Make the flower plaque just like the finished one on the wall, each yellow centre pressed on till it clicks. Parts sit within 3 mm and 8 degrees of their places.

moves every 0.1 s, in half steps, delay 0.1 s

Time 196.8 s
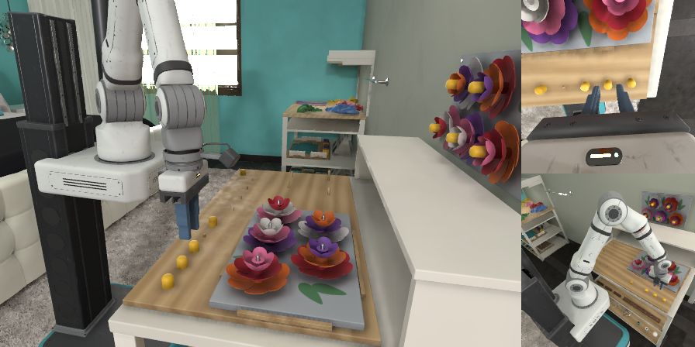C519 R467578383500600499482499402029e421439431

R481546504
R493524500502500499500
hold
hold
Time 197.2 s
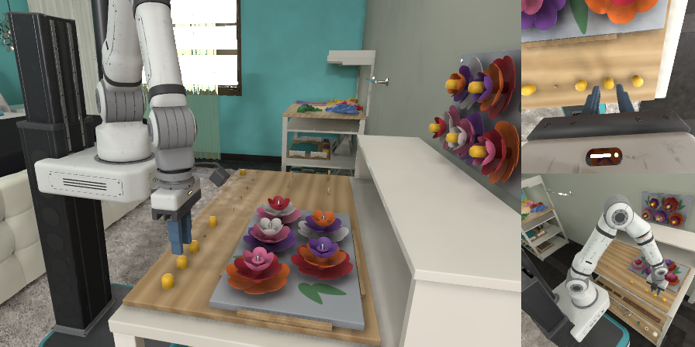C519 R464585384500600499481499402029e423443426

hold
hold
R494500494
hold
R494502494
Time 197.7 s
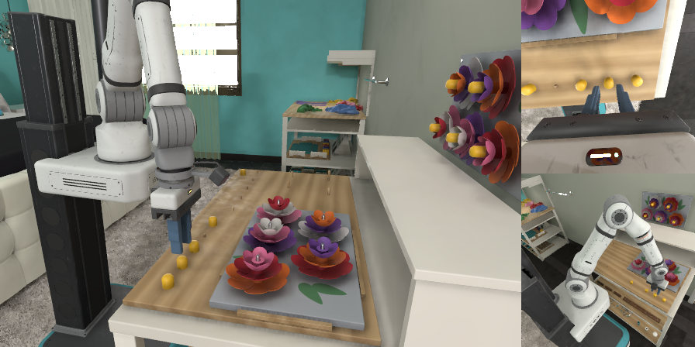C519 R464585384500600499481499402029e423443426

hold
hold
R494518497
R494534497
R494544497
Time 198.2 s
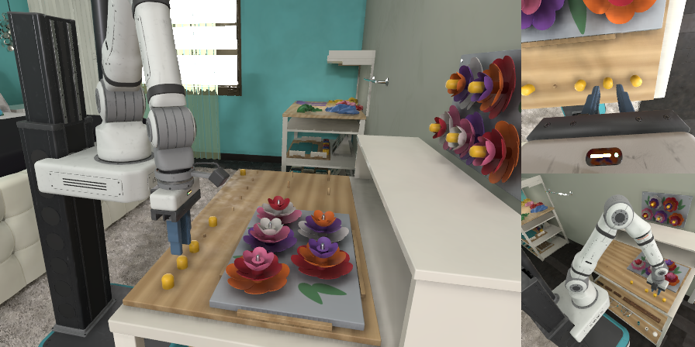C519 R464586383500600499482499402029e423443425

R496540498
R496526498
R496510498502498499500
hold
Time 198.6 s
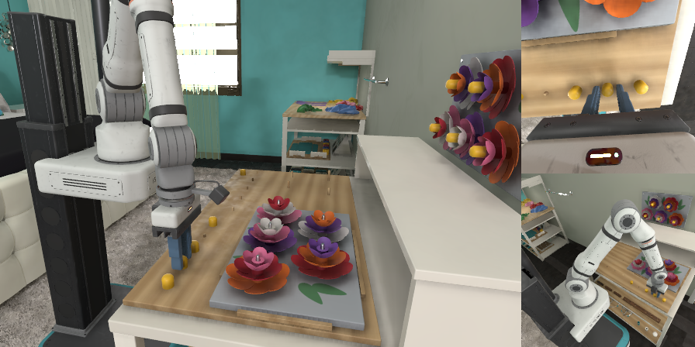C519 R464593383500600499481499402029e426448420

R495500499502498499480
hold
hold
hold
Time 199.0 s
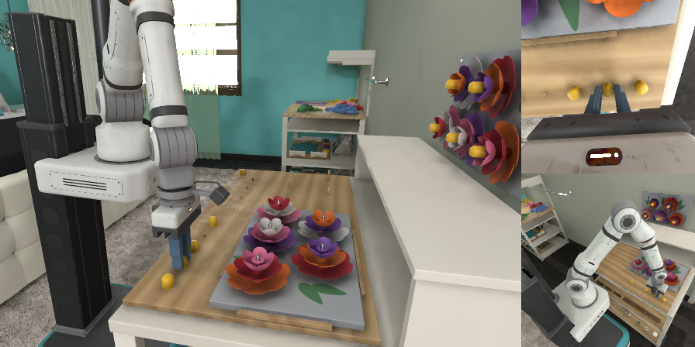C519 R464593383499600499481499402021e427448420

hold
hold
R496484498
R496462498
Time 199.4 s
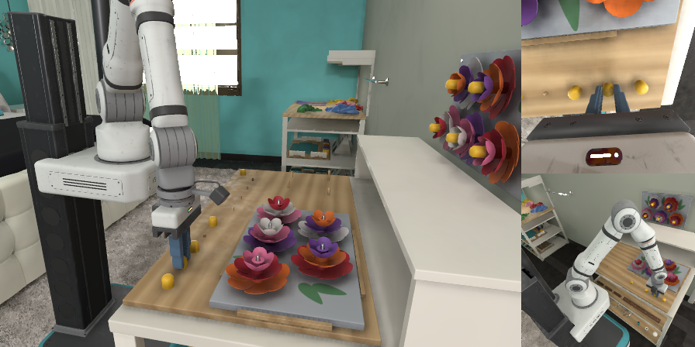C519 R464593383499600499481499402020e427448420

R496436498
R498420497
R518418487
R543430478
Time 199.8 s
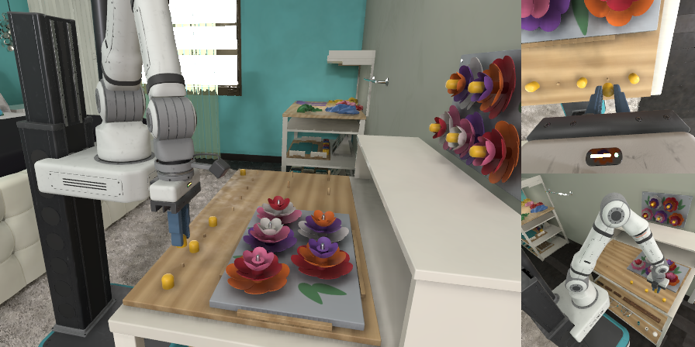C519 R464579383500600499482499402019e421441428

R567456468
R580478463
R586494460503500498500
R581504465
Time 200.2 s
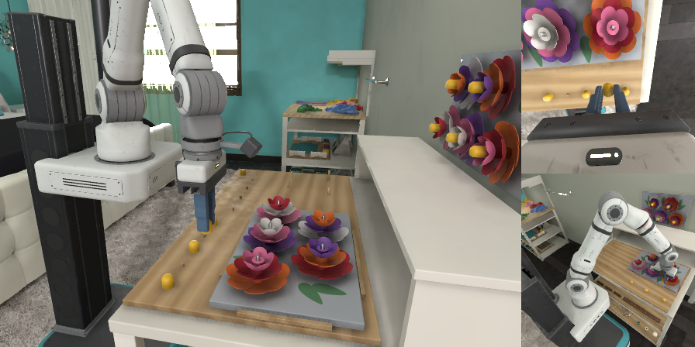C519 R480570377499600500482500402019e424440431

R576516472503500501500
R568522477503500501500
R543532487
R517538497
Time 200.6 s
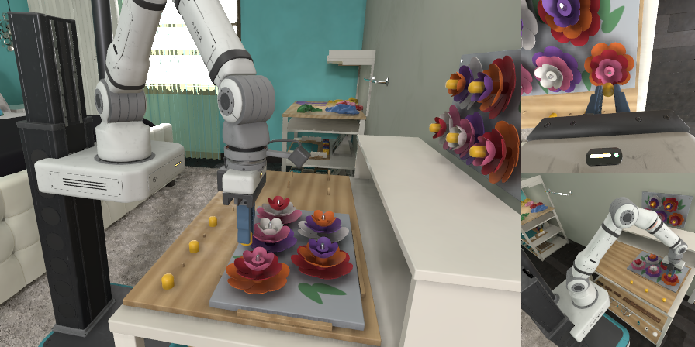C519 R498572370499600501481500402019e434448426

R496530505505500501500
hold
hold
hold
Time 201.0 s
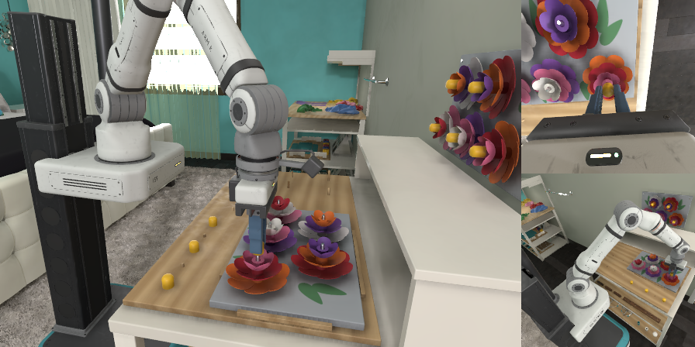C519 R501575369500600501481501402019e437452423

hold
hold
R478516517
R477516520
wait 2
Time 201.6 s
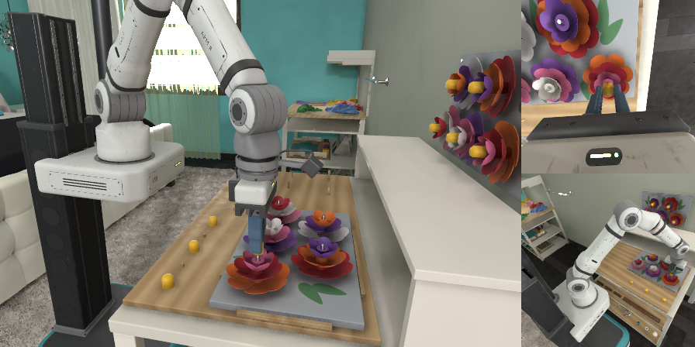C519 R501575369500600501481501402019e437452423

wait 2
R479518516
R479522516
R479526516
R478526517
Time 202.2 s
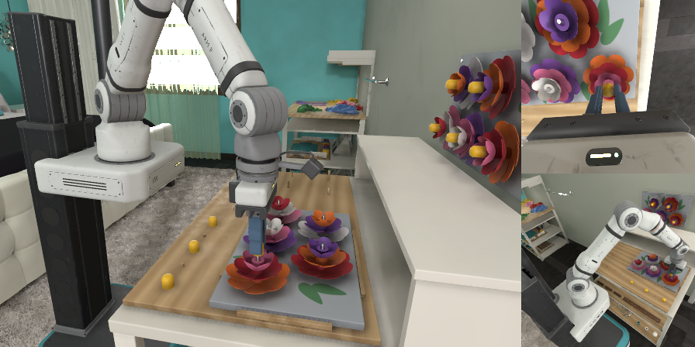C519 R501576369500600501481501402019e438452423

R478526517
R477526516
R478528517
R478528517
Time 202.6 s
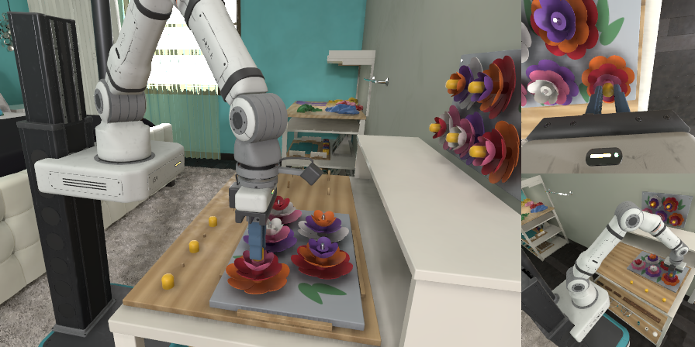C519 R501579369500600500481500402019e438453423

R478526517
R478532517
hold
R478516517
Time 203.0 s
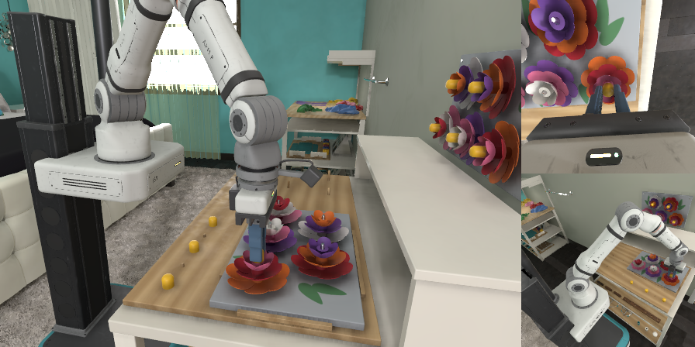C519 R501579369500600500481500402019e439454422

hold
hold
hold
hold
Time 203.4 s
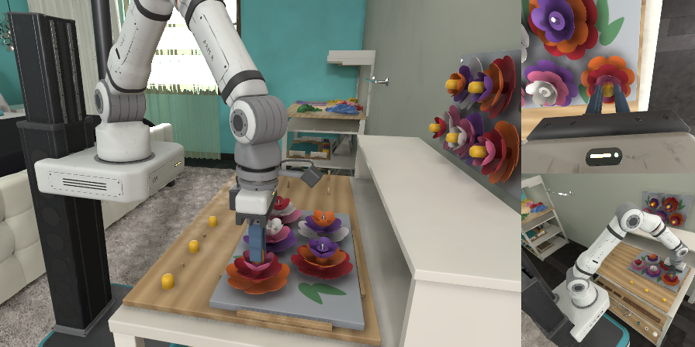C519 R501579369500600500481500402019e439454422

hold
R478514517
R478512517
hold
hold
R478512517505500501510
R478512517506500503506
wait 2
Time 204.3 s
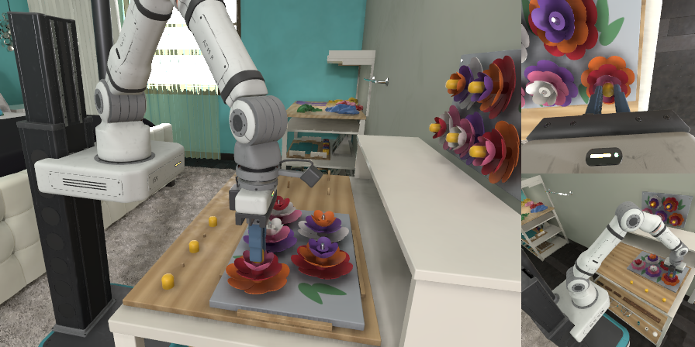C519 R501579369500600500481500402021e439454422

R478504517
R478484517
R460468514504500502500
R427464509503500501500
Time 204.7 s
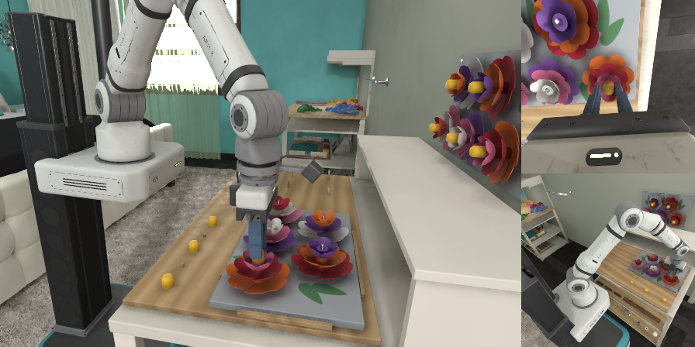C519 R502576369500600501481501402025e438452423

R399474505503498501504
R389486499503498501500
R387504500503500501500
R386516503
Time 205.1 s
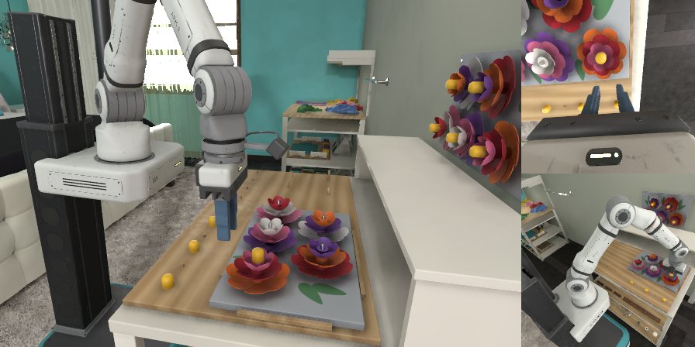C519 R486568369500600499482500402029e427444427

R396534500
R414556494
R440570495
R467564498
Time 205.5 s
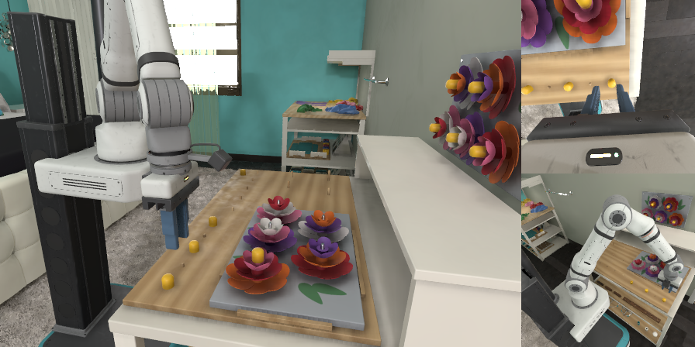C519 R465575369500600500481500402029e419443424

R486544499
R495522499
R496506498
hold
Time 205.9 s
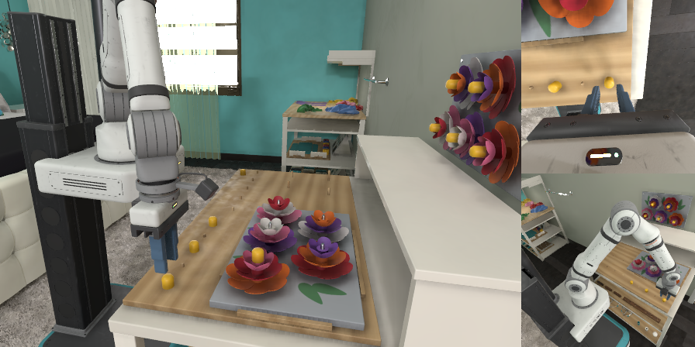C519 R461585369500600500482500402029e421447418

hold
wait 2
R493500495
hold
hold
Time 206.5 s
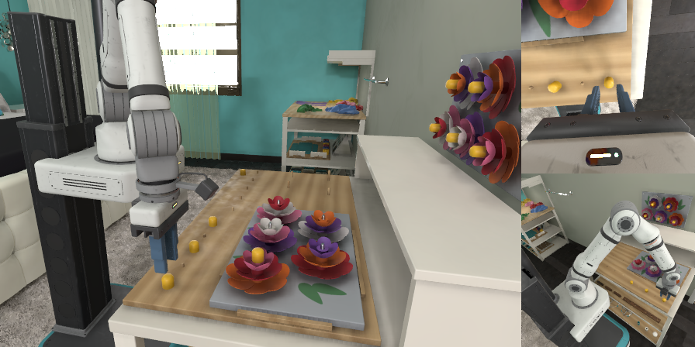C519 R461585369500600500482500402029e421447419

R496502498
hold
R496504498
R495518499
R495534499
R496542498
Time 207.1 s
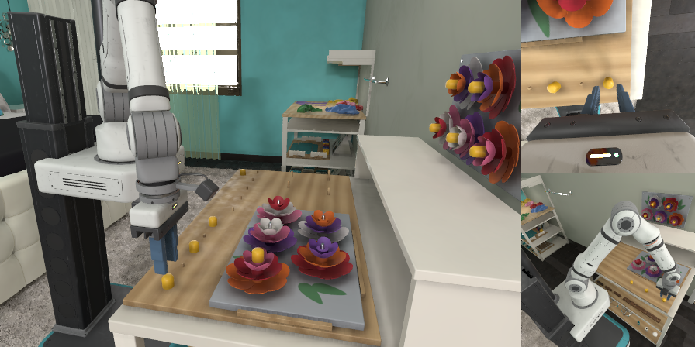C519 R461586369500600500482500402029e421447418

R496540498
R495526499
hold
hold
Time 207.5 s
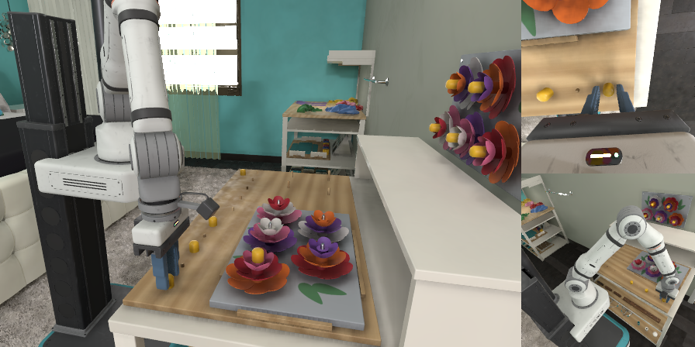C519 R461593369499600500482500402029e424452414

R496502498501500497480
hold
hold
R495502499
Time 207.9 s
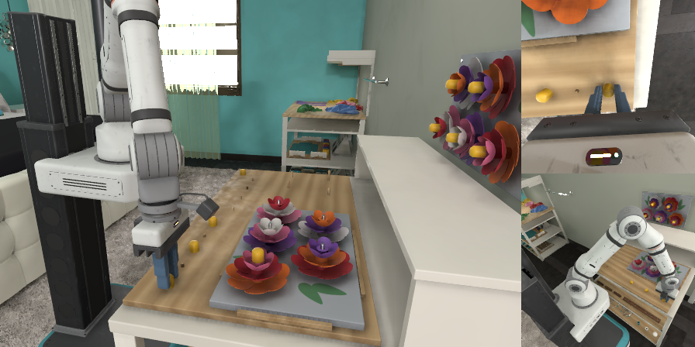C519 R461593369500600500481500402021e424452414

hold
hold
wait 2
R496482498
R496460498
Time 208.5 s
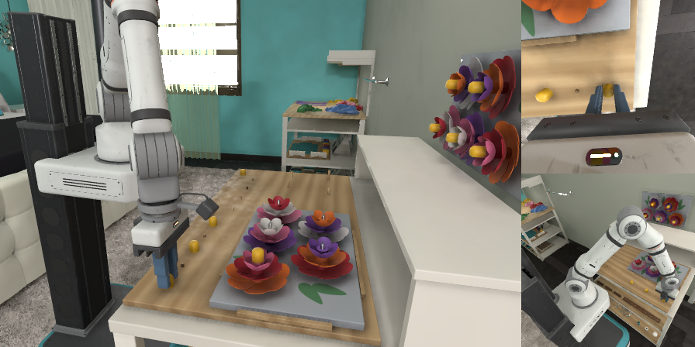C519 R461593369500600500481500402019e424452414

R495432499
R499416503
R523420517
R552438535
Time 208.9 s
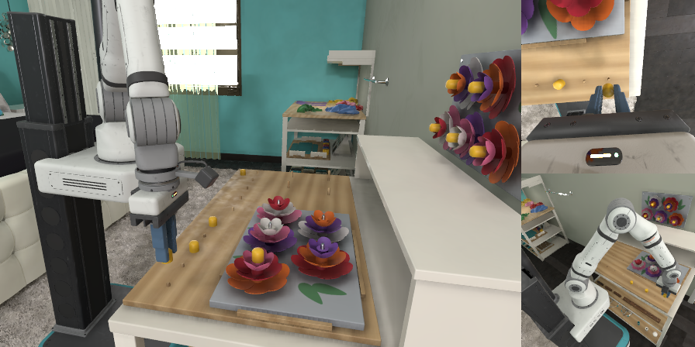C519 R462578370500600499481500402019e419444421

R570462545
R577478550
R581490553
R579498554
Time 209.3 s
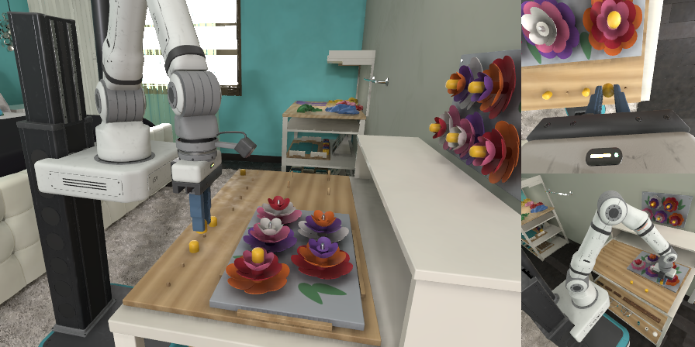C519 R478570380500600500481500402019e423439432

R575504558504498500500
R571508560
R568514562504500502500
R561522562
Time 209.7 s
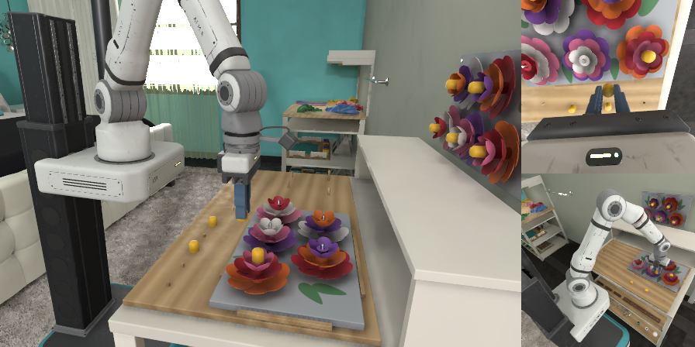C519 R496571392500600500482500402019e431440437

R538530550
R513534534
R493528520
hold
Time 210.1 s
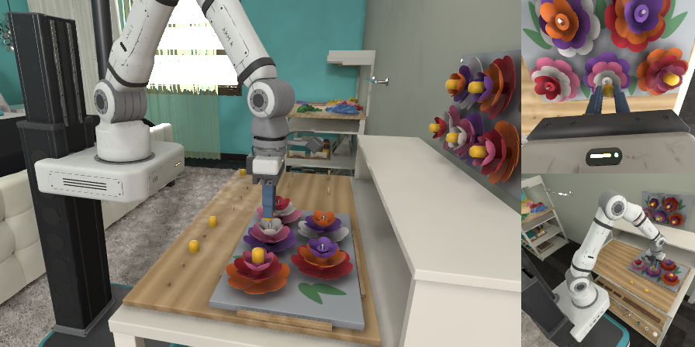C519 R507574400500600500482500402019e439443440

R475512512505500504500
hold
R474512510
R474516510
R475520512
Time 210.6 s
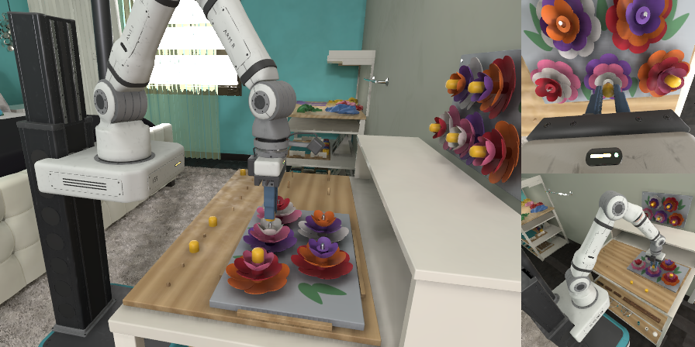C519 R507575400500600500482500402019e439444440

R475522512
R475524512
R475524512
R475522512
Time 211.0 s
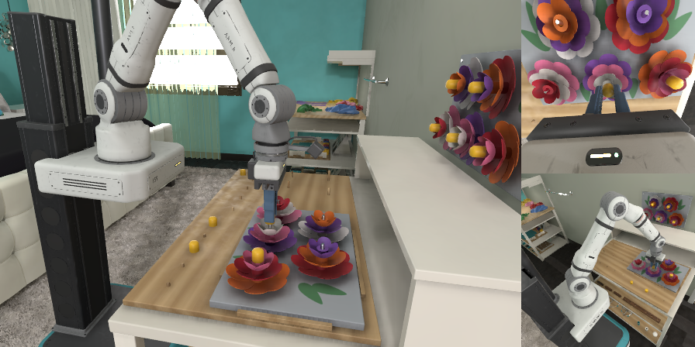C519 R507577400500600500482500402019e440445439

R475524512
R475524512
R475524512
R475526512
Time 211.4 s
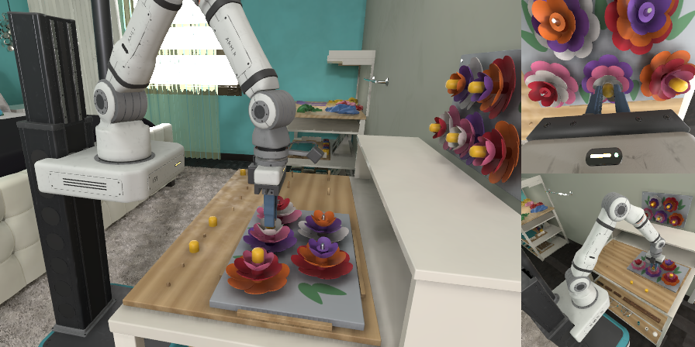C519 R507579400500600500482500402019e441446438

R475526512
R475512512
hold
hold
